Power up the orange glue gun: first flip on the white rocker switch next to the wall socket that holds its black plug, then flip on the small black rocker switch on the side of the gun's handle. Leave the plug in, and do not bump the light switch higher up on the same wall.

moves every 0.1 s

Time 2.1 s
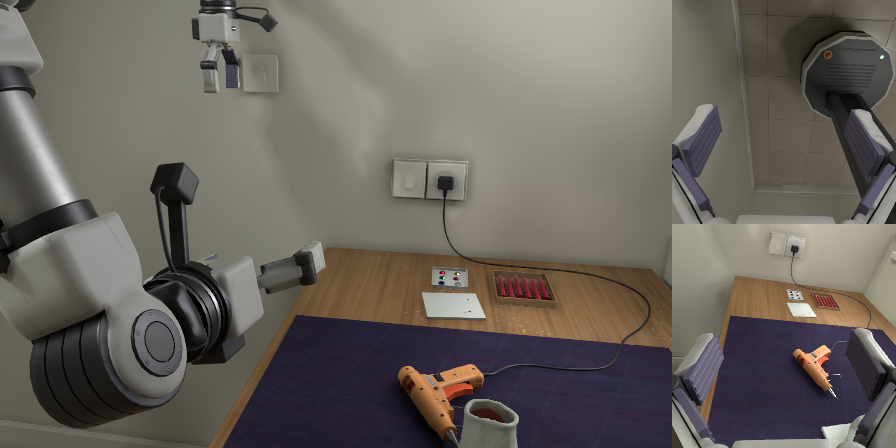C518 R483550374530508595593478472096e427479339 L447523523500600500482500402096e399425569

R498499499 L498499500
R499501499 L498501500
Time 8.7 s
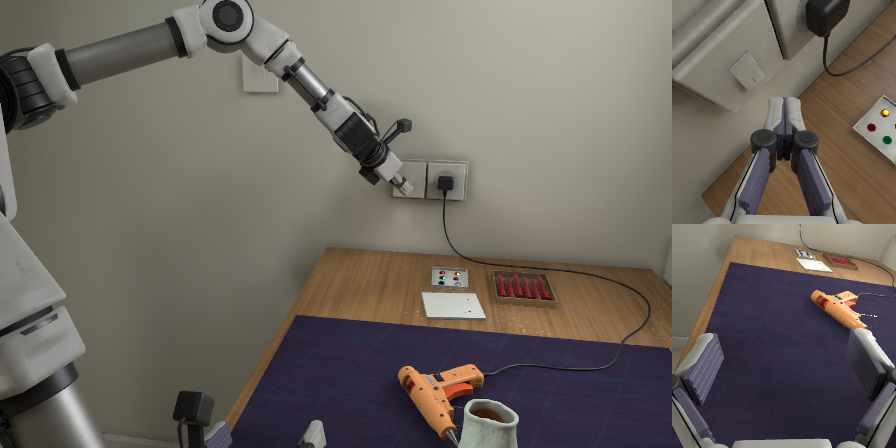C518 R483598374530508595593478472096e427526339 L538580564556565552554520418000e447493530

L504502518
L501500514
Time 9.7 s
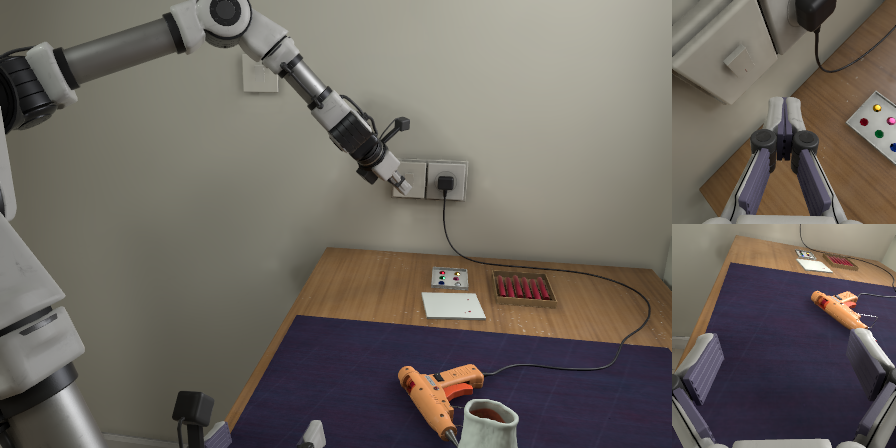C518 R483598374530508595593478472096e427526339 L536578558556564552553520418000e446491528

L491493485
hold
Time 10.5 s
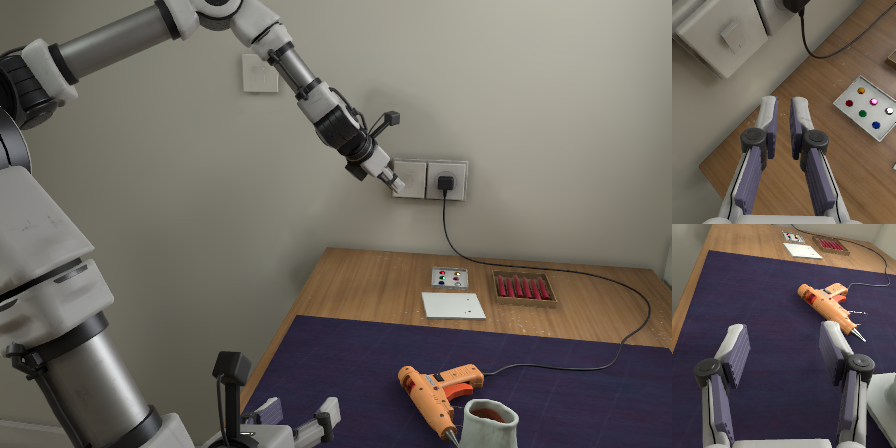C518 R493596383538519591591477467051e430521344 L530574550557564552553519418013e444483526

R539492537484513503464 L473489475500500501533
R539493537483513503460 L472490475500499501540
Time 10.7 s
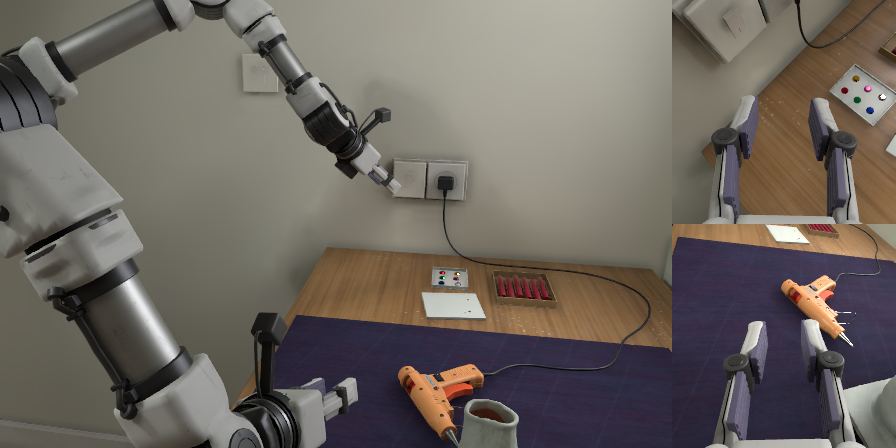C518 R501595390545530584589475462017e432515352 L524572545557564552553519418047e442478524

R539494536484514502471 L472490474500499500535
R539496535484514501500 L472490475500500500539
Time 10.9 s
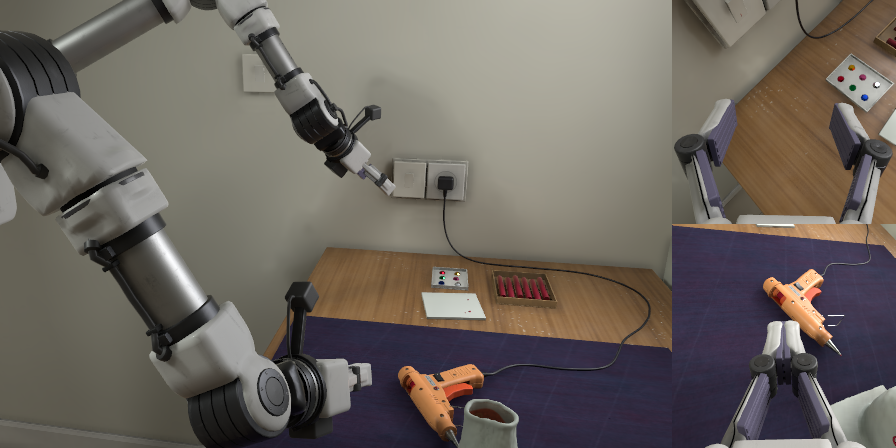C518 R509594397551539577586472457000e433511361 L519570540557564552554519418080e440474522

R538497535484515501500 L474491477
R536498534485515501500 L477492481
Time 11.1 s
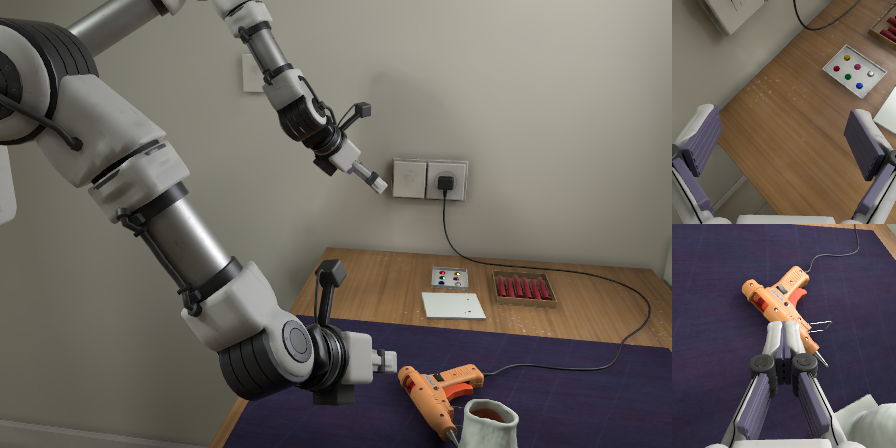C518 R516594404557547567582468453000e434508370 L514568535557564552553519418095e438470520

R532500532486514500500 L482494485
R527503527488512500500 L487496489
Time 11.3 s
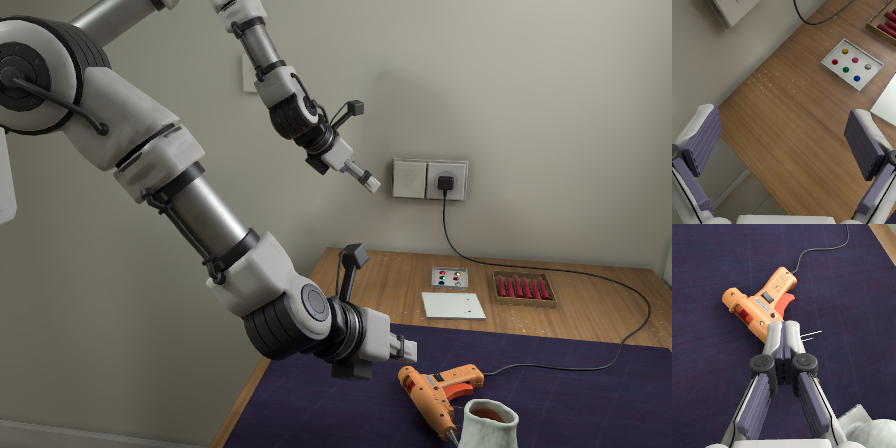C518 R523594411562553558578463449000e434508378 L511567533557564552553519418095e437467518

R520506520490510500500 L493498493
R514507513493508500500 L497498497
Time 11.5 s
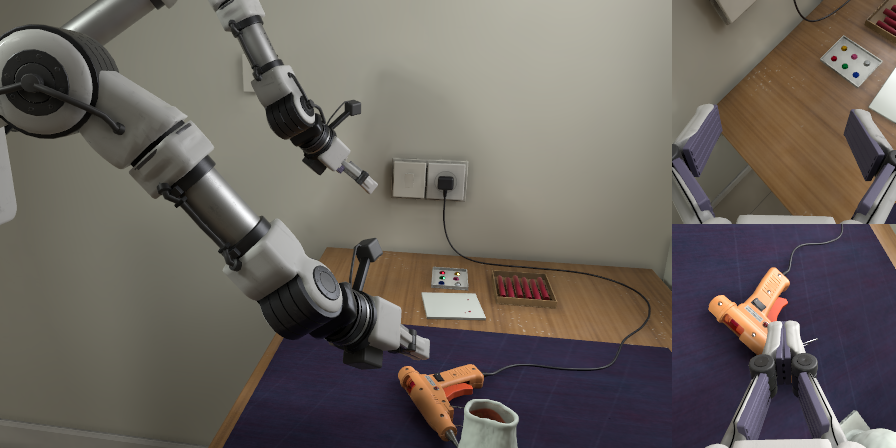C518 R527596414565556550575461447000e434510384 L510567532557564552553519418095e437467516

R506505507
hold
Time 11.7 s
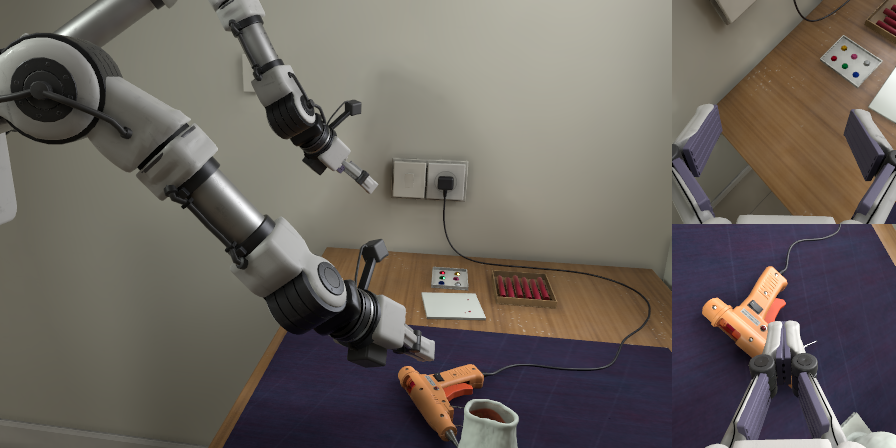C518 R528597416567557548574460446000e434511387 L511567532557564552553519418095e436466516

hold
hold
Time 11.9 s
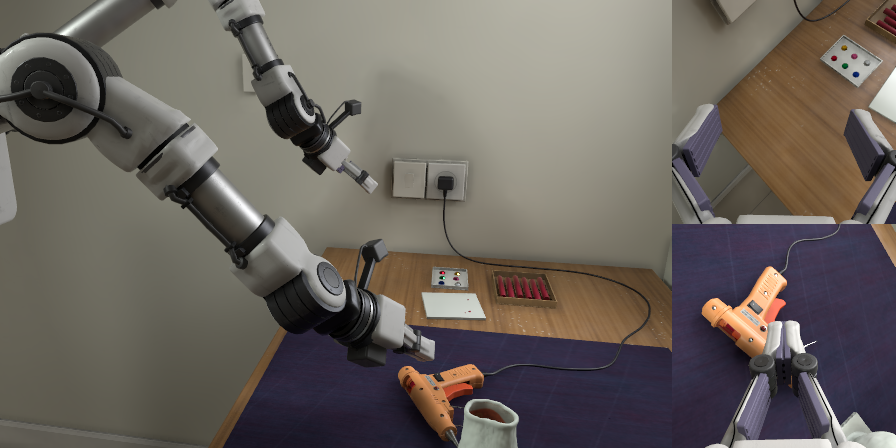C518 R528597415567557548573459446000e434511387 L510567532557564552553519418095e436466516

hold
hold
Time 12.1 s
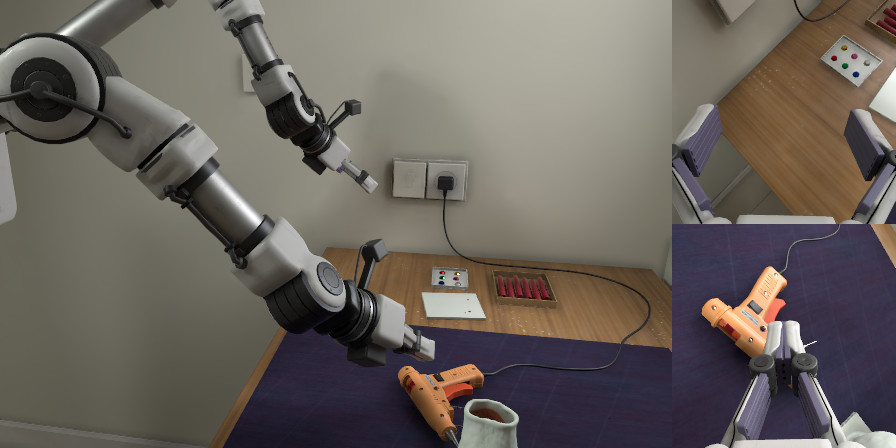C518 R528597416567557548573459446000e434511387 L510567532556564552553519418095e436466516

R497498499 L499499499
hold
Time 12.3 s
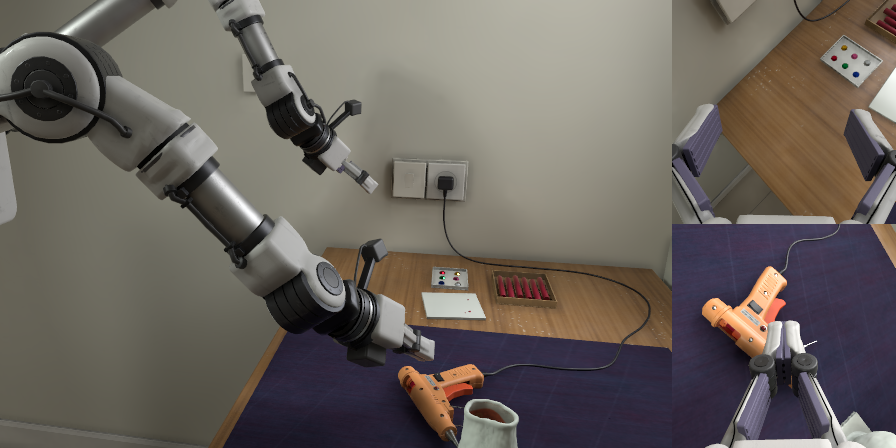C518 R528596415567557547573459446000e434511387 L511567532556564552553519418095e436466516

L499498498
hold
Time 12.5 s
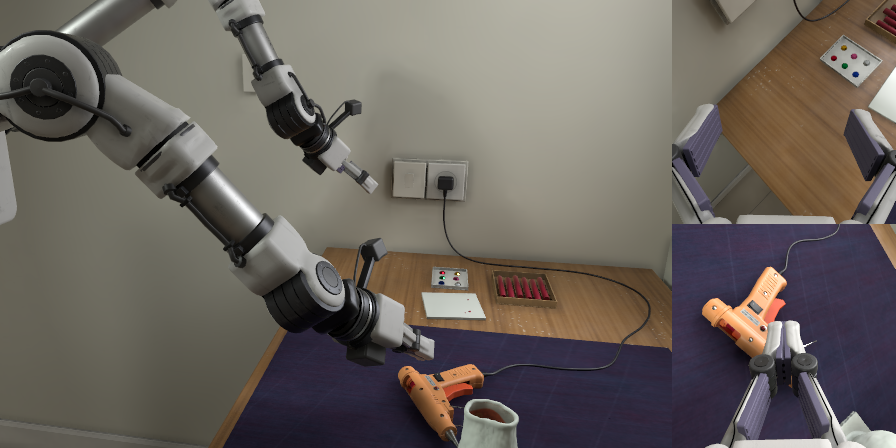C518 R528596415567557547573459446000e434511387 L511567532556564552553519418095e437466516

hold
hold
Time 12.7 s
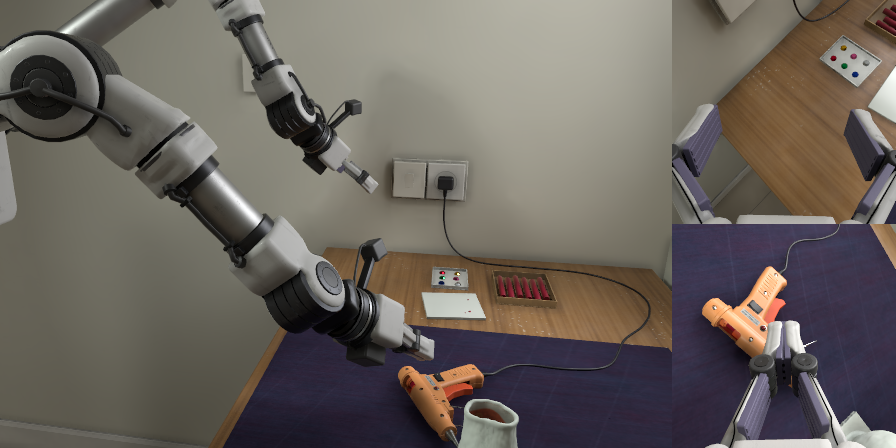C518 R528596415567557547573459446000e434511387 L511567531556564552553519418095e437466516

R502502507
R507505515
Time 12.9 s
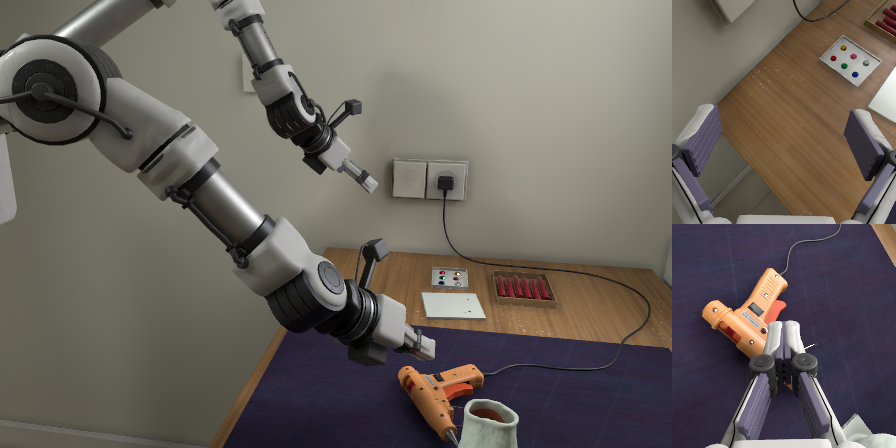C518 R529597417567557548574460446000e434512387 L511567531557564552553519418095e437466516

R511509522
R512511523
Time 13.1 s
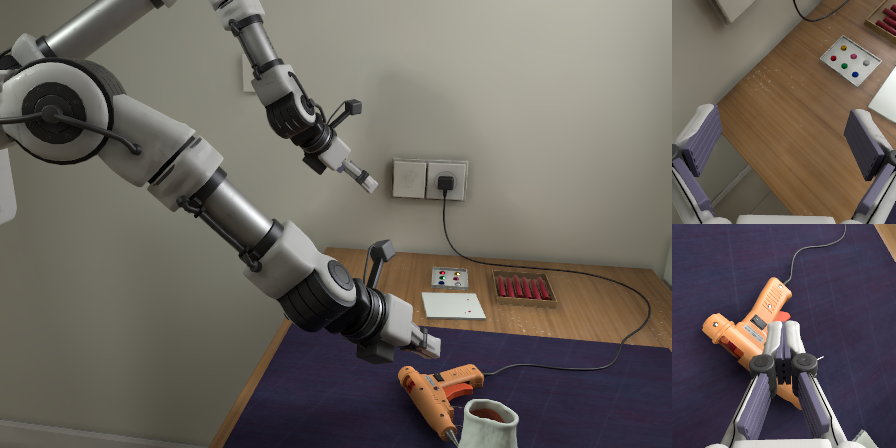C518 R532599422567557548574460446000e434516389 L511567532556564552553519418095e436466516

R511514523
R510516521500501499500
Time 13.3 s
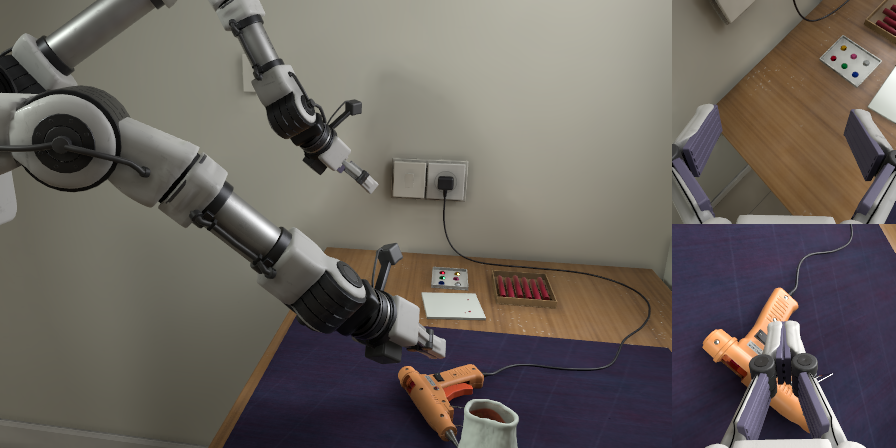C518 R534603426566558548574460446000e434523391 L511567532556564552553519418095e436466516

R507518515
R503517509
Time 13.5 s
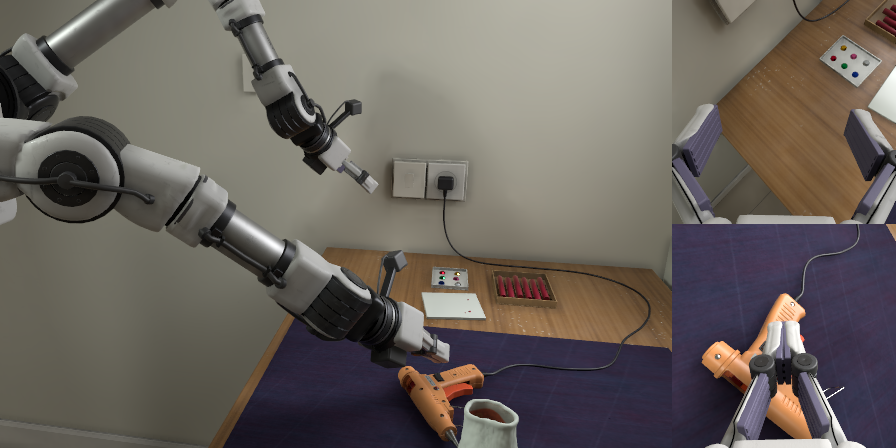C518 R536606429567558547573460445000e433531392 L511567532556564552553519418095e436466516

R500515503
R498512500
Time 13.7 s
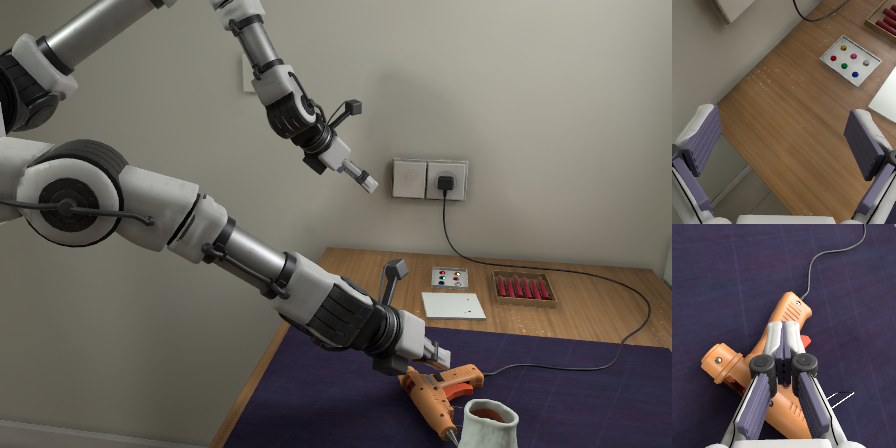C518 R537610430567557547573459445000e432538392 L511567531556564552553519418095e436466516

R497510499
R496506499
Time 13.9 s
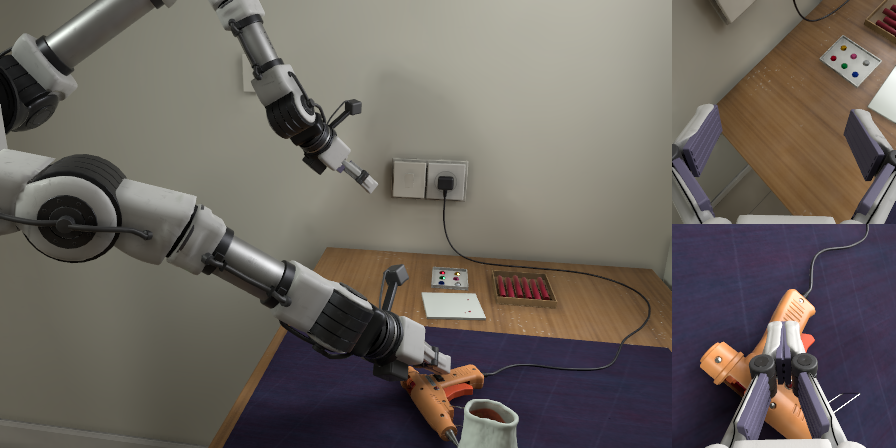C518 R537611430567557547573459445000e432542392 L510567531557564552553519418095e436466516

R496498498
R495489496
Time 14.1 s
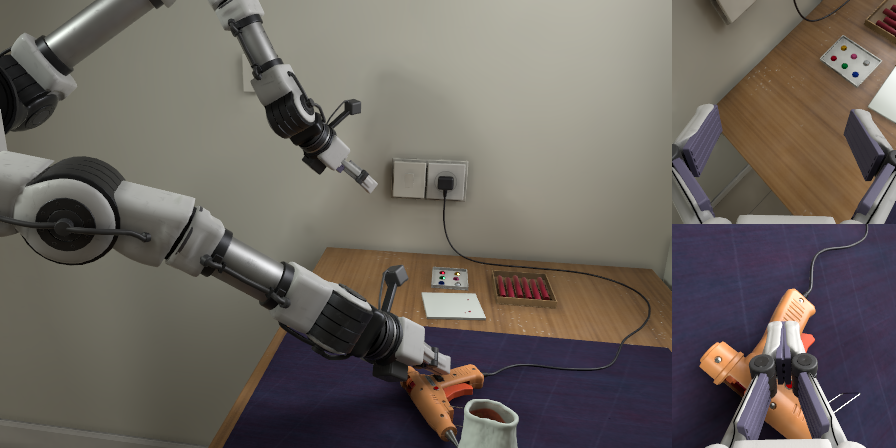C518 R537611430567557547573459445000e432542392 L510567532556564552553519418095e437466516

R494478492
R492470487
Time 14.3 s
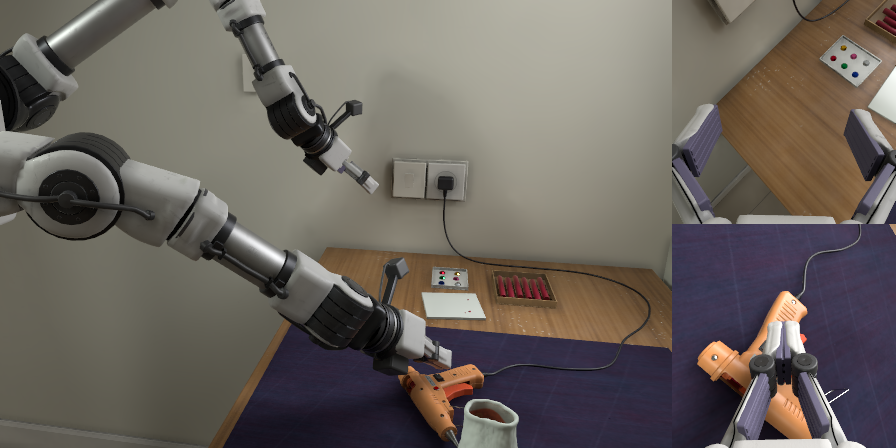C518 R537606428568557547573459445000e433536392 L511567531556564552553520418095e437466516

R490471483
R490476481
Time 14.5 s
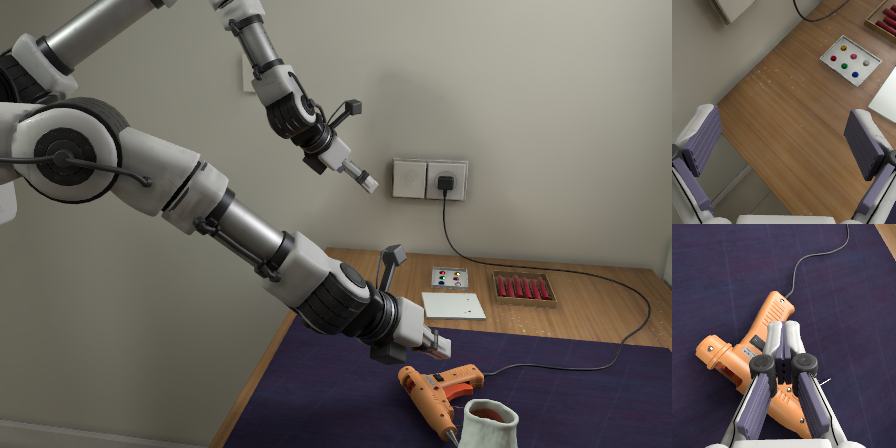C518 R535601425568557547573459445000e434526391 L511567532557564552553519418095e437466516

R492486487
hold
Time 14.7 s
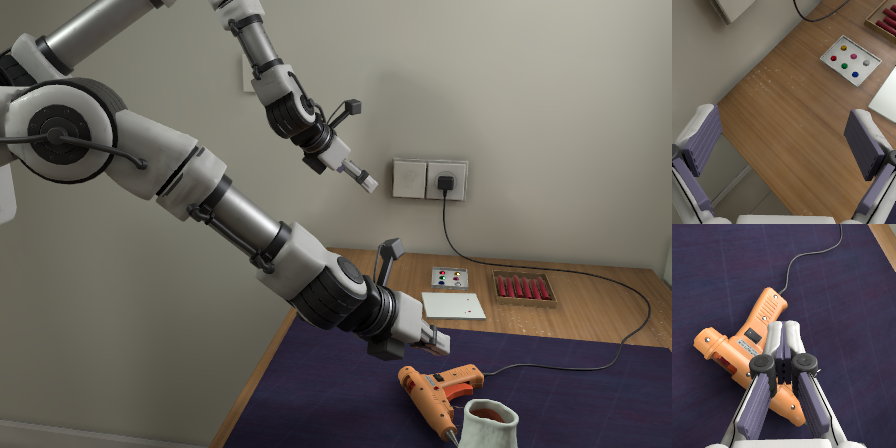C518 R534599423568557547573459445000e434521390 L510567531556564552553519418095e436466516

hold
hold
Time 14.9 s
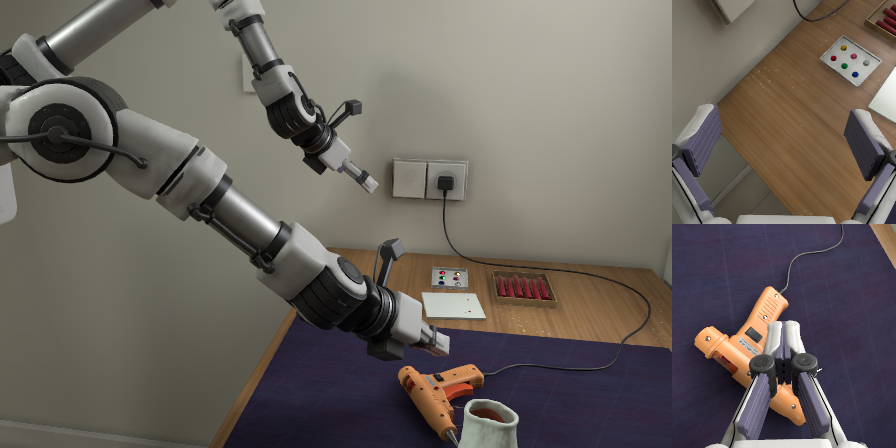C518 R534599423567557547573459445000e434521390 L511567532556564552553519418095e436466516

hold
hold
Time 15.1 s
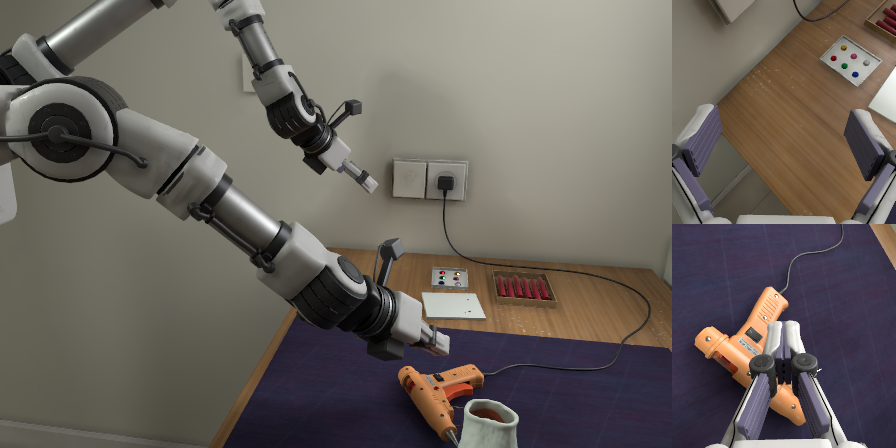C518 R534599423567557547573459445000e434521390 L511567532556564552553519418095e436466516

hold
R497498498
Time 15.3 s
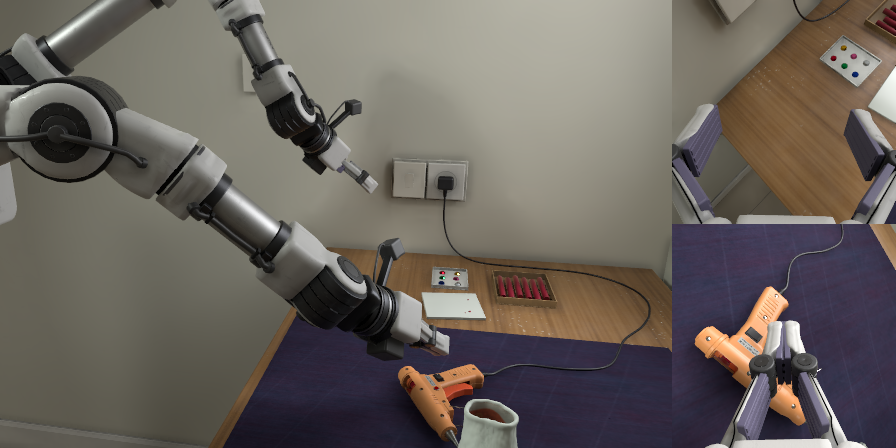C518 R534599423567557547573459445000e434521390 L511567531556564552553519418095e436466516

hold
hold
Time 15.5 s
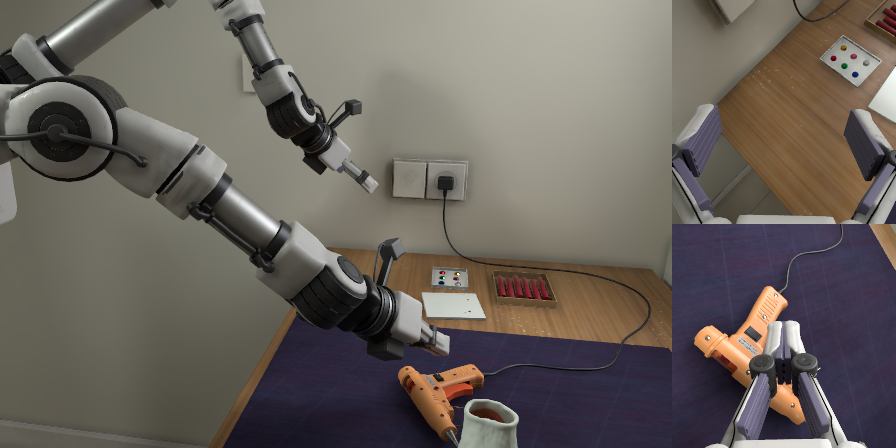C518 R534599423567557547573459445000e434520390 L511567532556564552553519418095e436466516

hold
R487488496500500500516
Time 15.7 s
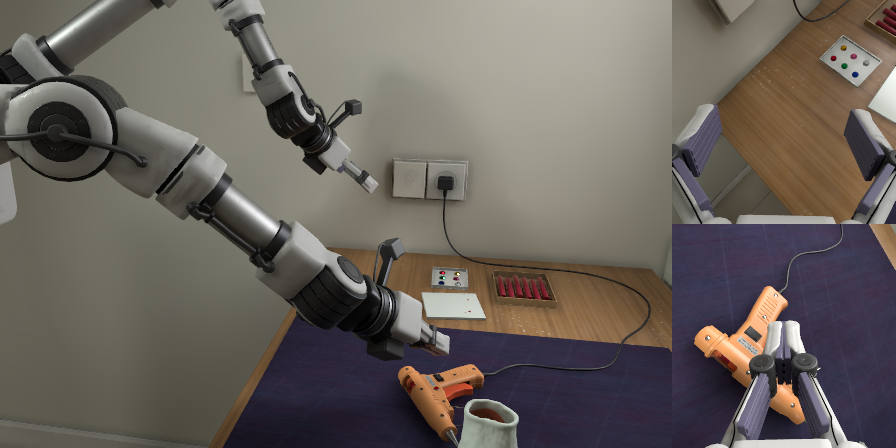C518 R534599423567557547573459445000e434520390 L511567531556564552553519418095e436466516

R476477492500500500540
R469472491500500500540
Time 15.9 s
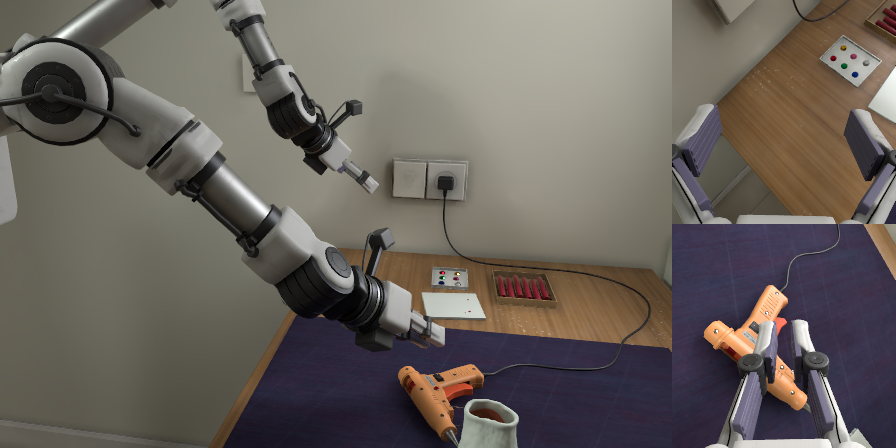C518 R529593421568557547573459445023e433512390 L511567531556564552553520418095e437466516

R467475493500500500540
R472481496500499500540
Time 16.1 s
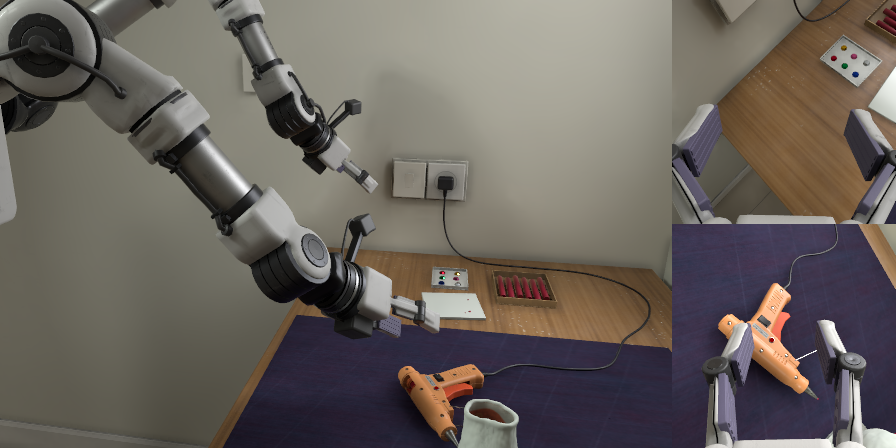C518 R523589419568557547572459445055e432503392 L510567532556564552553519418095e436466516

R478486497500499501540
R487493499500499501533
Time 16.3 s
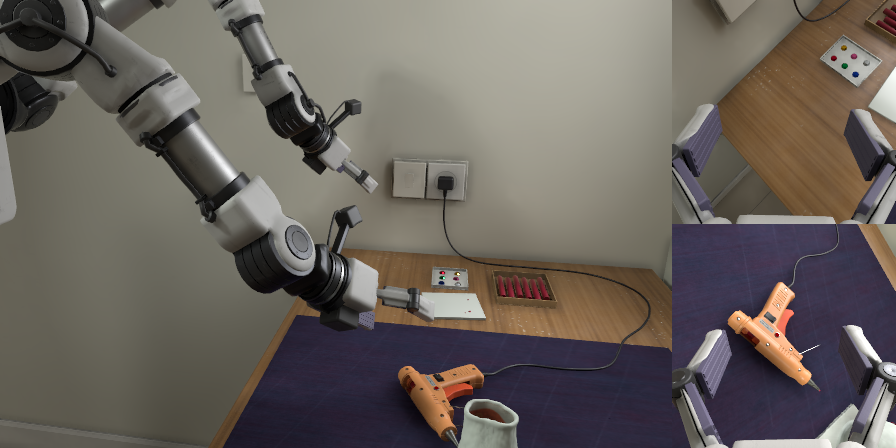C518 R520586419568557547573459445094e430497393 L511567532556564552553519418095e437466516

hold
hold
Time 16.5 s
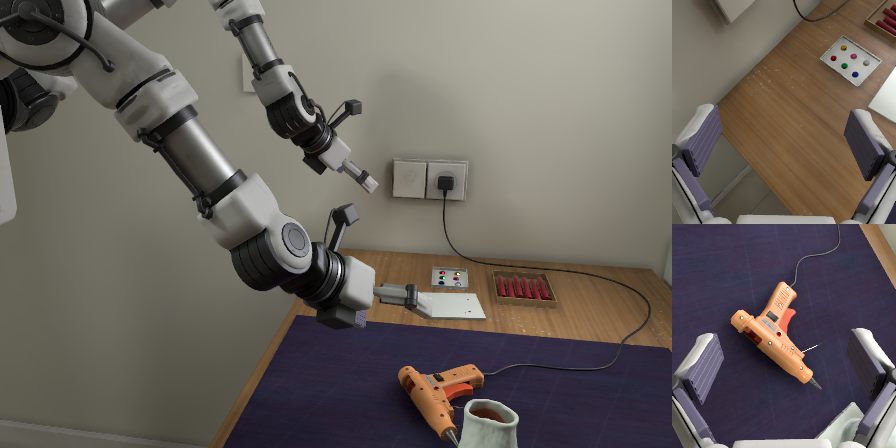C518 R519586419567557547573459445096e430496394 L511567531556564552553520418095e437466516

R498499499500500500500
hold
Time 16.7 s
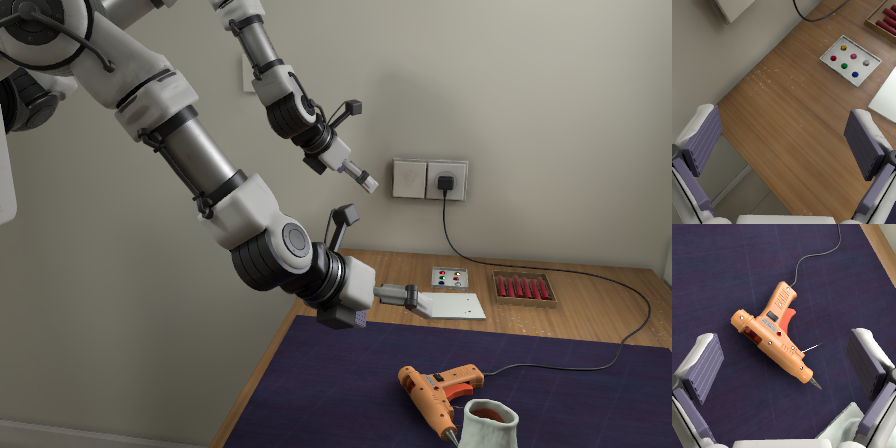C518 R519586419567557547573459445096e430496394 L511567531556564552553519418095e437466516

hold
hold
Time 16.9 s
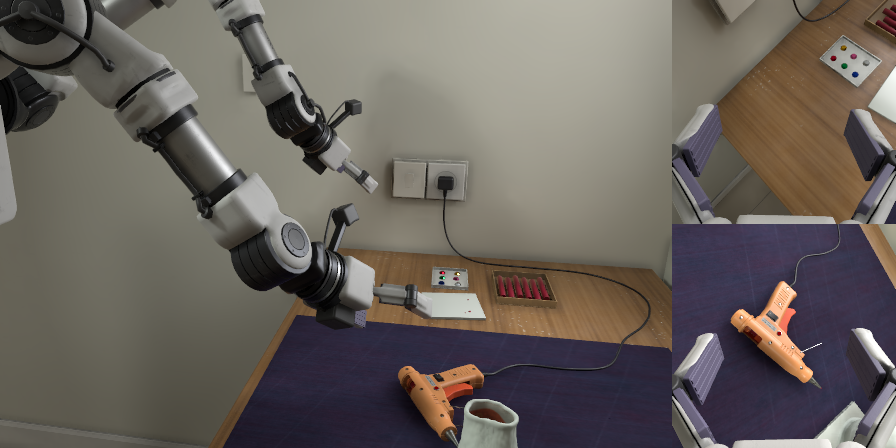C518 R519586419567557547573459445096e429496394 L511567531556564552553519418095e437466516

hold
hold
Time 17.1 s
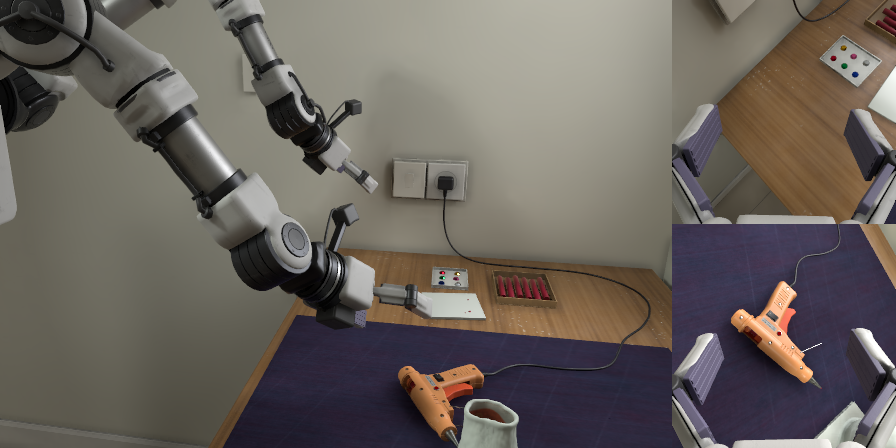C518 R519586419567557547573459445096e429496394 L511567531556564552553519418095e437466516

hold
hold
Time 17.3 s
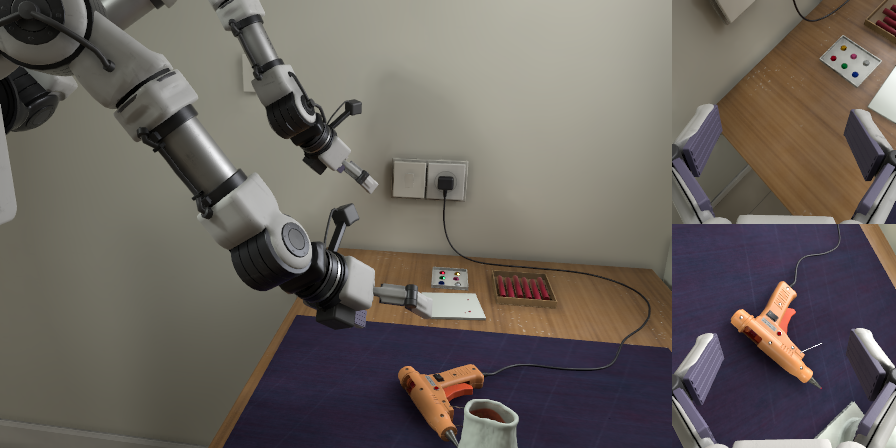C518 R519586419567557547573459445096e429496394 L511567531556564552553519418095e437466516

hold
hold
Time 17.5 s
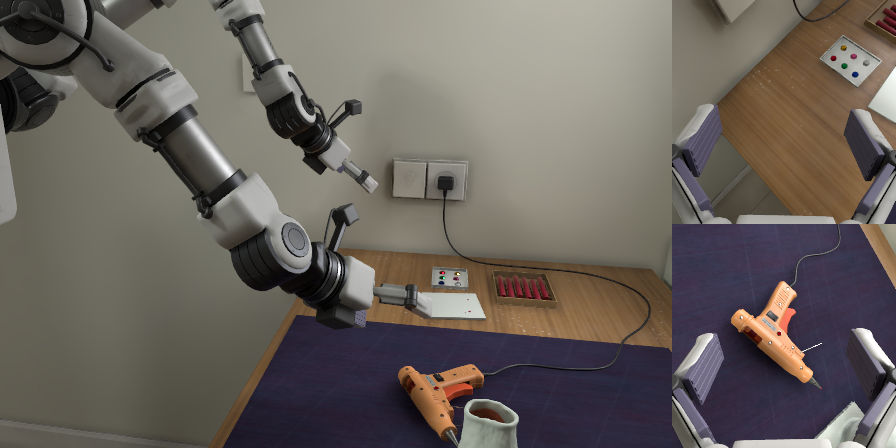C518 R519586419567557547573459445096e429496394 L511567531556564552553519418095e437466516

hold
hold
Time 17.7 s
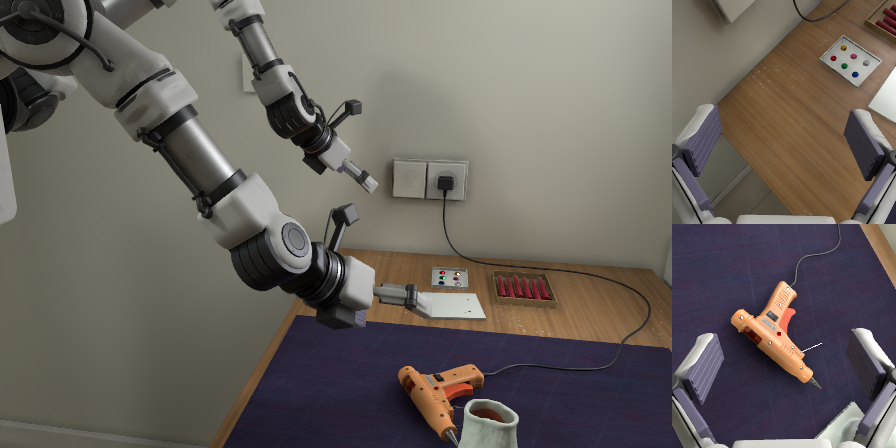C518 R519586419567557547573459445096e429496394 L511567531556564552553519418095e437466516

hold
hold
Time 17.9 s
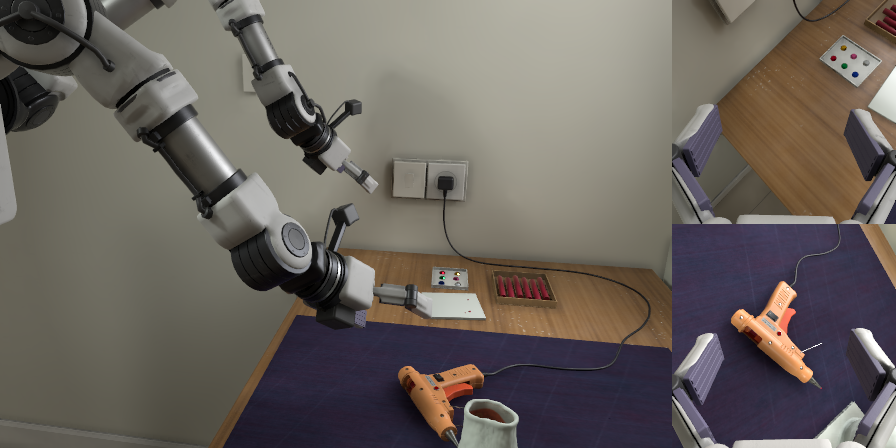C518 R519586419567557547573459445096e429496394 L511567532556564552553519418095e437466516

done
